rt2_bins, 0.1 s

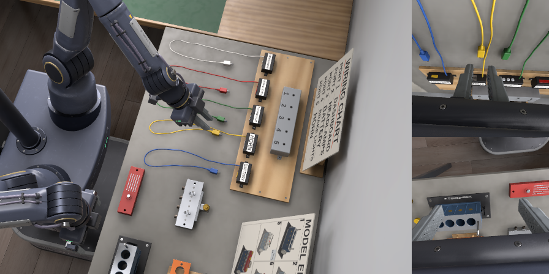R 272 -239 189, 0 0 -100, 0 100 0, 110. L 475 143 68, 57 -5 -82, 8 100 0, 20. Base. Camera 604 -426 1420, -8 36 -93, 97 23 0

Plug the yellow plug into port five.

0 128 128 124 128 128 128 0 128 128 125 128 128 128 209 128 128 128
